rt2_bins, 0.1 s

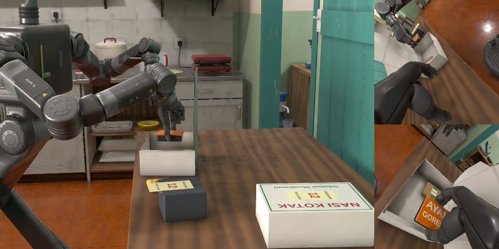R 492 -24 130, 11 1 -99, -17 99 -1, 53, tips 15 11 124, 24 79 125, 7 80 125, -10 42 58, -22 41 52. L 311 343 168, 17 5 -98, -27 96 0, 88, tips 15 5 124, 24 -98 125, 6 -98 125, -10 -40 66, -22 -39 59. Base. Camera 973 -1507 543, -27 93 -24, 96 27 -1

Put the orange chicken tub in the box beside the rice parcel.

0 129 131 127 128 129 130 153 128 128 128 128 128 128 128 128 128 128 128 128 128 128 128 128 128 128 128 128 128 22 128 128 128 128 128 128 128 128 128 128 128 128 128 128 128 128 128 128
